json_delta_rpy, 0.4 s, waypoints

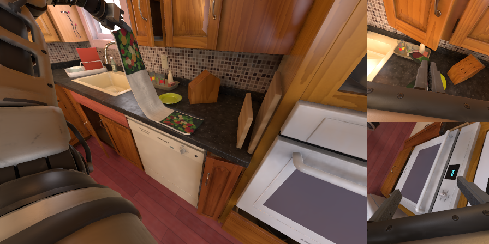R 342 -515 1230, 34 62 -71, 42 57 71, 110. L 498 708 1334, 86 26 -43, 27 -96 -3, 4. Head 39 36. Camera 108 55 1319, 63 51 -59, 63 -78 0

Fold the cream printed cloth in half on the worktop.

{"right": {"position": {"x": 0.1, "y": -0.1, "z": -0.3}}, "left": {"position": {"x": 6.1, "y": -60.0, "z": -63.2}, "rotation": {"roll": 5.3, "pitch": 2.9, "yaw": -9.5}, "grip": 0.03}, "head": {"pan": -0.1, "tilt": -0.1}}
